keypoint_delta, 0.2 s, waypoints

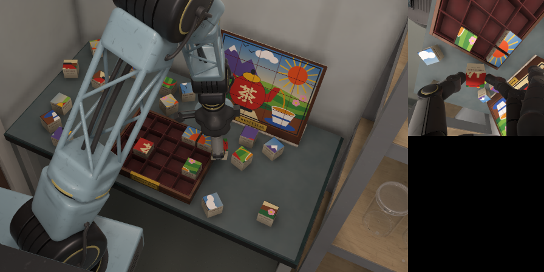R 103 1108 823, 14 99 5, -5 -4 100, 40, tips 0 -34 176, 30 114 166, 0 30 178, -30 113 166. Base. Camera 1242, 5 79 61, 100 -6 0

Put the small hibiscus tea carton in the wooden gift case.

R404500514487501507515501477t500503500i500500500m500496499r500500500 B500500500
